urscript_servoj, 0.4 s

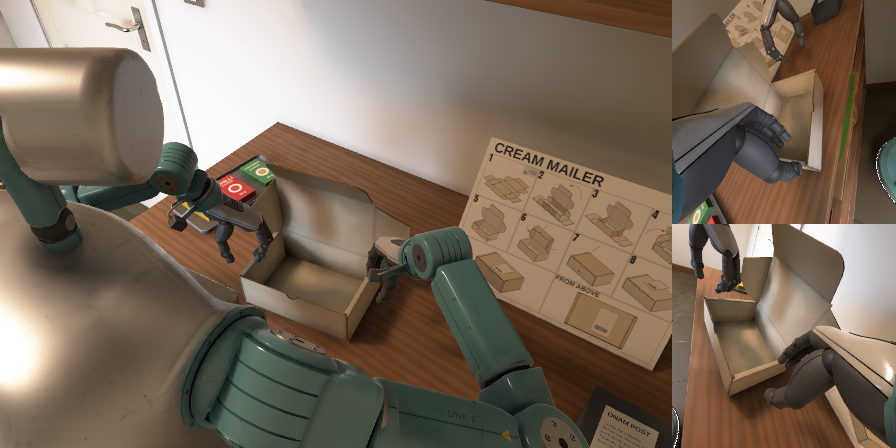R joints 40 52 -44 117 68 -62 14, 429 -156 136, -13 21 -97, 78 63 3, 44, tips 15 18 124, 21 77 126, 4 77 125. L joints 44 40 -50 128 52 -83 22, 374 102 134, -12 4 -99, -68 72 11, 35, tips 15 -22 124, 21 -72 125, 4 -72 126. Torso joints 372. Base. Camera -127 -419 847, 63 39 -68, 50 -86 -3
servoj([0.7051, 0.9077, -0.7608, 2.0485, 1.1846, -1.0735, 0.2472]) # right
rq_move(138) # right
set_thumb([0.015, 0.018, 0.124]) # right
set_index([0.021, 0.077, 0.126]) # right
set_middle([0.004, 0.077, 0.125]) # right
servoj([0.7635, 0.6908, -0.8751, 2.2373, 0.9033, -1.4512, 0.3891]) # left
rq_move(161) # left
set_thumb([0.015, -0.022, 0.124]) # left
set_index([0.021, -0.072, 0.125]) # left
set_middle([0.004, -0.072, 0.126]) # left
set_torso([0.372])
set_base([0.000, 0.000, 0.0000])

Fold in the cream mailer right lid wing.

servoj([0.5735, 0.9704, -0.6007, 1.8631, 1.3623, -0.8125, 0.2939]) # right
rq_move(136) # right
servoj([0.8733, 0.3903, -1.0443, 1.9198, 0.7810, -1.4658, 0.3024]) # left
